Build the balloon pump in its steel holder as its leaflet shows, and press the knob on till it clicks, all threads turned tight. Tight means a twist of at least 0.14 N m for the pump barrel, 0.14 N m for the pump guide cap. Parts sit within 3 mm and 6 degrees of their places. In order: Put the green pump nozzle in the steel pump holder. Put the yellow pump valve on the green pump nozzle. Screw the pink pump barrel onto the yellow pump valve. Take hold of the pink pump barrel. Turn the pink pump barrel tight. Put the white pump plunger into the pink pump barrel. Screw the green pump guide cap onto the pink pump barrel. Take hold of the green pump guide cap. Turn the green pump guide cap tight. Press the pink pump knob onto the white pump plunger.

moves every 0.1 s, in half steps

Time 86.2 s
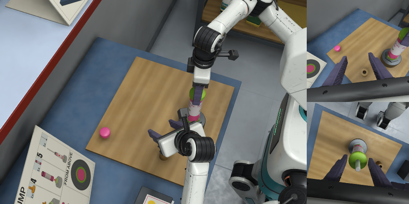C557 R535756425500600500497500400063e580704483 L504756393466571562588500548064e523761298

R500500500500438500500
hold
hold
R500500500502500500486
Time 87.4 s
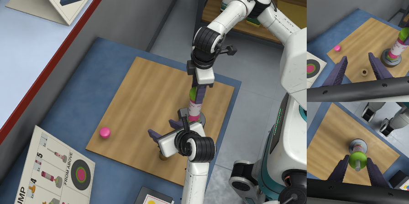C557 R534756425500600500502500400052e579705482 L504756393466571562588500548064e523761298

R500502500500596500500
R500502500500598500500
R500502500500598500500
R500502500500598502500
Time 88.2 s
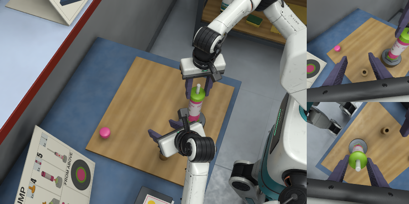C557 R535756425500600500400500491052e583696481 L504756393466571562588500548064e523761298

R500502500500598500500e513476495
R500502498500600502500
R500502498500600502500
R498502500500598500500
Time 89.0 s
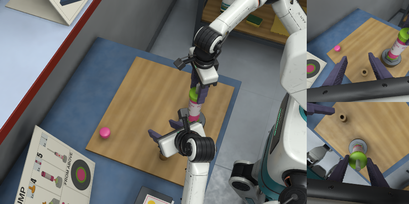C557 R535756425500600500478500598052e588686478 L504756393466571562588500548064e523761298

R498502500500566500500e508480488
R498502500500566500500
R500502500500566500500
R500502500500568500500
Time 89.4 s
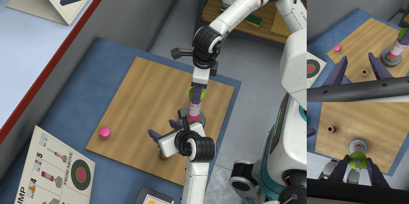C557 R535756425500600499526500596053e590683476 L504756393466571562588500548064e523761298

R500500500502568500500
R500500500502562500506
R498500500500540500504
R500500500500516500500
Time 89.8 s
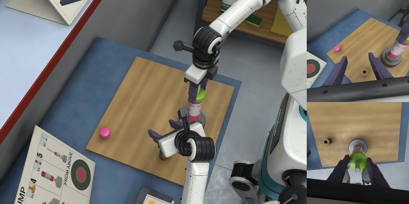C557 R535756425500600500559500581053e591680474 L504756393466571562588500548064e523761298

hold
R500500500
hold
hold
R500500500500502500519
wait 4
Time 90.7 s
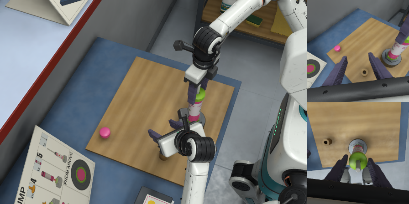C557 R535756425500600500559500581070e591680474 L504756393466571562588500548064e523761298

hold
hold
hold
R500500500500500500477
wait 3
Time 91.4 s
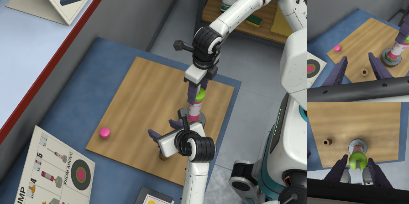C557 R535756425500600500560500580052e591680473 L504756393466571562588500548064e523761298

hold
hold
R500500500500512500500
R500500500500534500494e508486488
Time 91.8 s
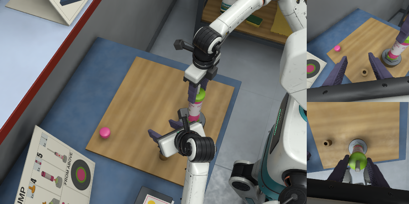C557 R535756425500600500564500576052e591679473 L504756393466571562588500548064e523761298

R500500500500550500500
R500500500500558500500
R498500500500546500500
R500500500500522500500
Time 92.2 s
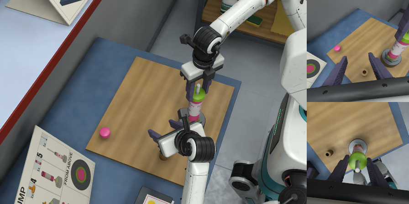C557 R535756425500600500586500551052e593676471 L504756393466571562588500548064e523761298

hold
hold
R500500500500502500519
hold
hold
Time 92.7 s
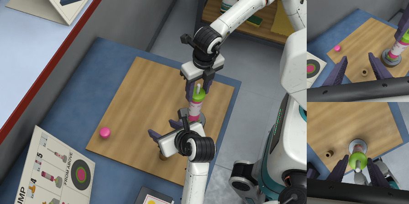C557 R535756425500600500587500550066e593676470 L504756393466571562588500548064e523761298

hold
hold
hold
R498488502505492503500
R498474502509484506500
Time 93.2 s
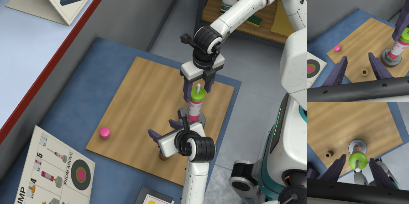C557 R534755425499600501586500551071e594675470 L504756393466571562588500548064e523761298

R498460502512476508500
R496452503512470510500
R495450503513468512500
R495450505515468511500 L496502501500500500497
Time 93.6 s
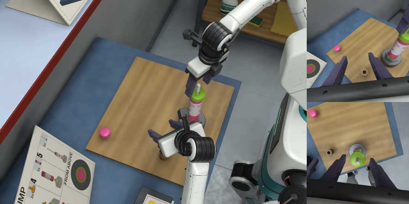C557 R534745426491599509573500568071e597672468 L504756393466571562588500548064e523761298

R493450507513468514500 L483512505500494500500
R492450512511468514500 L466526513500488500500
R487462525511468514500 L445540521502484502500
R481476536509466516500e530500529 L432550526502480502500
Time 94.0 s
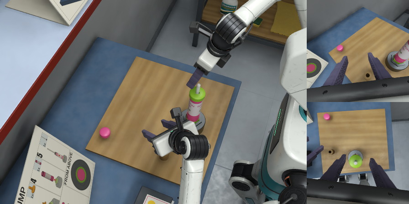C557 R532735429477596515554500584071e602670470 L497761396461570560584500555061e524763299

R476488545507466517500 L426556527502478502500
R477496549507468517500 L424556527503476504500
R479500547507468517500 L422556528503476504500
R478498545505468517500 L422558528503476504500
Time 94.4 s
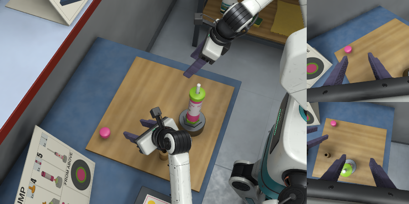C557 R527734439461591512531500595071e610673480 L480773402451569553573500568061e525768305

R476496545504468518500 L424558527503476504500
R476498545504468520500 L426558527503476504500
R478498543502468520500 L430558526502476502500
R478496543500468518500 L438558527500478502500
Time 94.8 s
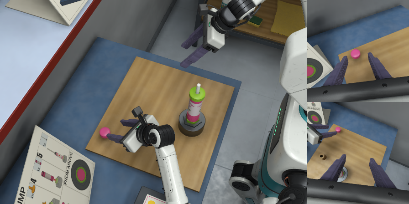C557 R522733449446584503506500600071e617683493 L464787408442568544560499580061e526773314

R478498543500468518500 L453548522501482504500
R480498541500468518500 L470534514501488504500
R481496538498468519500 L487518505
R481494538495470517500 L496504501
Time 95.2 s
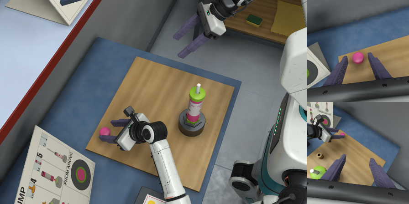C557 R517732458436576488481500598071e625695503 L457795411437567539552500585061e527775320

R486498531496476513500
R490498520498484511500
R494498509499492506500
L500500500
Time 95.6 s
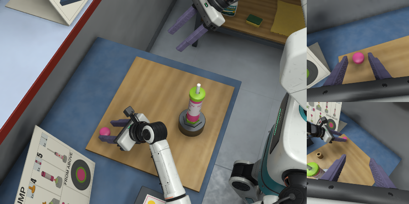C557 R515732464433570478468500595071e628702506 L456794411437567539552500585061e527775320

R500500500
hold
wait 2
L491514506
L482526512502498500500
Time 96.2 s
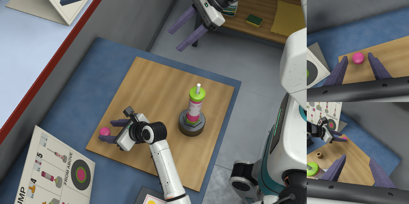C557 R515732463433570478468500595071e628702506 L456796412437567539552500585061e527775321

L480530512
L484524509500500500500
L491514506
hold
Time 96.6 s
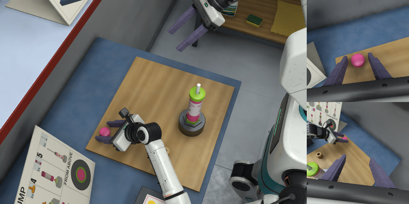C557 R515732464433570478468500595071e628702506 L452801414437567539552500585061e527775323

hold
L500500500500500500471
hold
hold
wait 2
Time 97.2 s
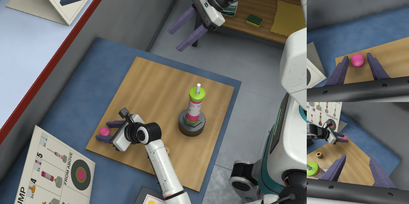C557 R515732464433570478468500595071e628702506 L452801414437567539552500585044e527775323

hold
hold
hold
L502476500500504500500
L502450502500510500490
